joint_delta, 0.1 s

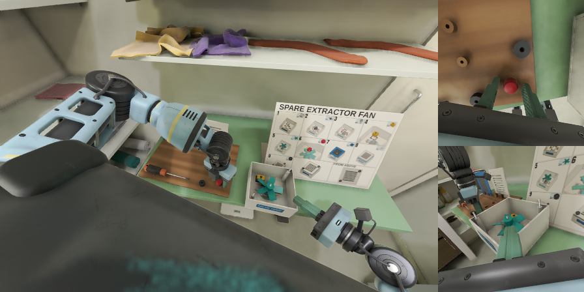R joints 3 24 -6 123 -101 53 -54, 388 -125 950, 47 84 -25, 87 -49 0, 0. L joints 104 34 -118 113 -100 64 -112, 380 148 884, -1 -1 -100, -22 -97 1, 42. Torso joints 496. Base. Camera 113 33 1419, 61 27 -74, 41 -91 0

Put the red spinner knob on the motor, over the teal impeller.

R501501499498495503504500 L501497500498503505500461 B500500500
